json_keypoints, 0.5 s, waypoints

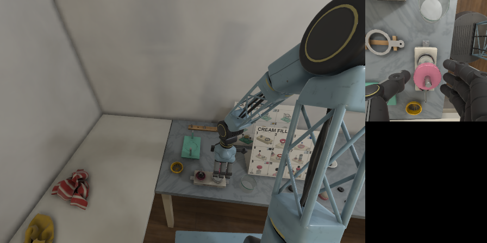R 504 21 972, -4 -1 -100, -99 11 4, 69, tips 0 -45 175, 30 43 178, 0 47 178, -30 44 178. Base. Camera 23 206 1736, 73 2 -68, 3 -100 0
{"arm": {"points": [508.4, 22.3, 1091.6, 547.8, 16.1, 970.0, 459.5, 26.2, 973.4], "thumb": [0.0, -45.3, 175.4], "index": [30.3, 43.0, 177.8], "middle": [0.0, 46.9, 177.9], "ring": [-30.3, 43.9, 178.3]}, "base": [0.0, 0.0, 0.000]}

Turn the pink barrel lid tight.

{"arm": {"points": [501.9, 22.4, 1090.1, 542.6, 17.0, 969.7, 459.2, 26.5, 970.4], "thumb": [0.0, -44.3, 175.4], "index": [30.3, 41.0, 177.8], "middle": [0.0, 41.7, 178.0], "ring": [-30.3, 41.9, 177.3]}}
